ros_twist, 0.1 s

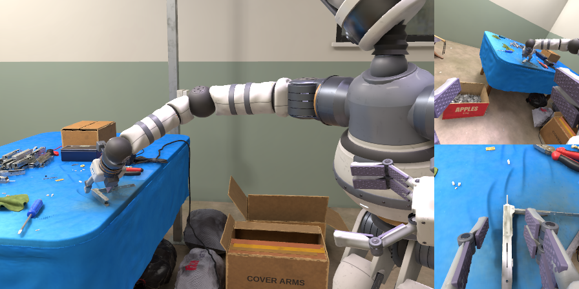R 432 -675 41, -2 -77 -64, -100 2 0, 52. L 358 118 212, 37 -92 -12, -83 -39 39, 120. Camera 818 420 415, -59 -78 -22, -79 61 0

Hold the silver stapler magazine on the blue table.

right_twist: {linear: {x: 0.002, y: 0.000, z: -0.025}, angular: {x: -0.04, y: 0.03, z: 0.04}}
right_gripper: {position: 0.052}
left_twist: {linear: {x: 0.000, y: 0.000, z: 0.000}, angular: {x: 0.00, y: 0.00, z: 0.00}}
left_gripper: {position: 0.120}
